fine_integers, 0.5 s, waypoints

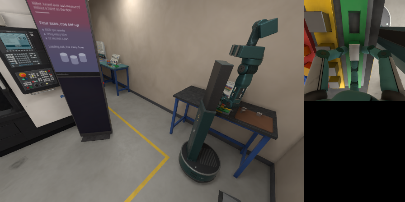R 80 252 51, 7 -5 -100, -88 -48 -3, 40, tips 0 -29 152, 25 14 153, -23 14 152. Base. Camera -509 -1096 775, -17 85 -50, 97 22 4
8013,25180,5087,26896,-16020,1285,3989,0,-2878,15223,2500,1444,15255,-2346,1354,15184,0,0,0

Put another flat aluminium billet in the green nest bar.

10935,25844,9128,26752,-16322,1120,4132,0,-2947,15203,2449,1414,15284,-2652,1473,15269,16,-6,0
